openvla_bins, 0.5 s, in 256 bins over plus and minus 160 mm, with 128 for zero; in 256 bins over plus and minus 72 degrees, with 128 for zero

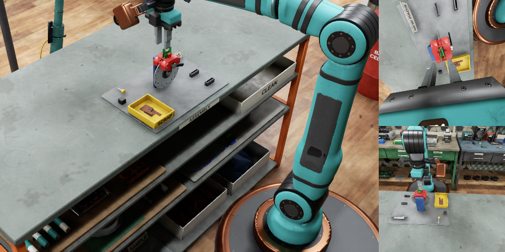R -83 -261 1590, -4 74 67, 72 48 -49, 27. Camera 1071, 4 -74 -67

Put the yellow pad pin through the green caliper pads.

73 165 119 122 178 181 64
